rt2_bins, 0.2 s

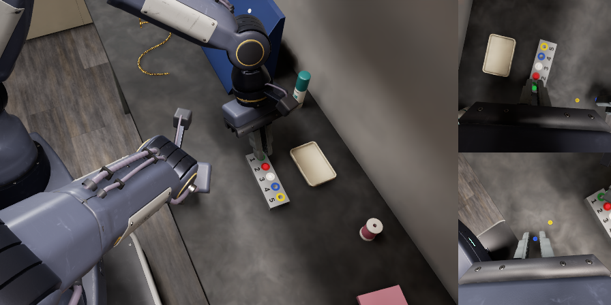R 365 -35 34, 19 35 -92, 88 -48 0, 19. L 525 -43 46, 5 -37 -93, -99 -14 0, 9. Camera 276 -380 721, 24 46 -86, 91 -41 4

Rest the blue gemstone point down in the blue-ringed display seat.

0 128 129 122 128 128 128 211 129 128 123 128 128 128 236
